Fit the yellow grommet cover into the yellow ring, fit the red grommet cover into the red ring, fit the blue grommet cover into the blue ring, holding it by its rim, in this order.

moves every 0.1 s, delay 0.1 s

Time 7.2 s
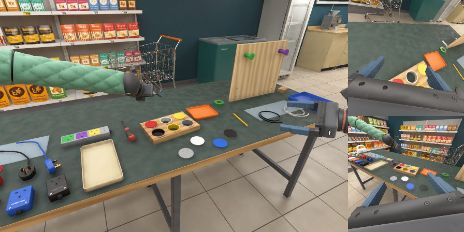C530 R589577385420520557552473581110e655638252 L471597468523558578597488480110e364521355

L524511510500501503500e542485525
L524511509500501503500e542487524
L523509507500501503500e540488521
L523509507500501503500e541490521
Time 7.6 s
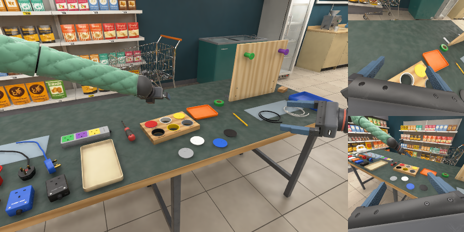C530 R589577385420520557552473581110e655637252 L481603473522559578597492479110e378515362

L522509506500501502500e539493519
L522508506500501502500e539494518
L520508505500501502500e537495516
L519506504500501502500e536496515
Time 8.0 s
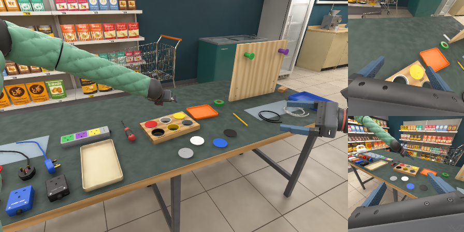C530 R589577384420520557552473581110e655637252 L490607476521560577597495477110e391511368

L518507503500501502500e534498514
L517505503e533498513
L515505503501501501500e531500512
L514504502501501502500
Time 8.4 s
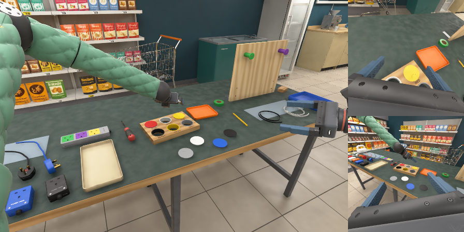C530 R588577384420520557552473581110e655637252 L498611478521560577597497476110e401509371

L513504501
L511502501500501501500e525501509
L509502500e523501508
L508501500e521502507
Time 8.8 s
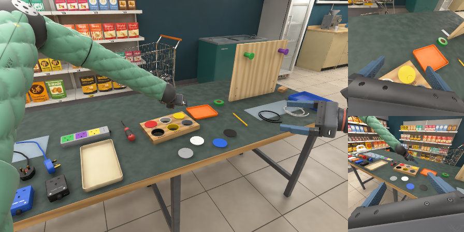C530 R588577384420520557552473581110e655637252 L503613479521560577597499475110e407508373

L506501499
L505500500500500501500
hold
L501499499
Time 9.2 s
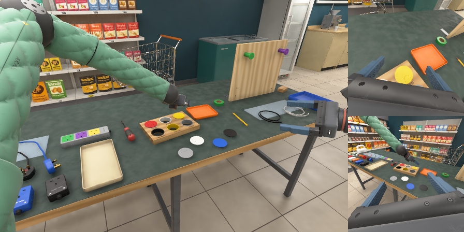C530 R588576384420520557552473581110e655637252 L505614480520560577597500475110e410508374

hold
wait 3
L500497498
L500496497
hold
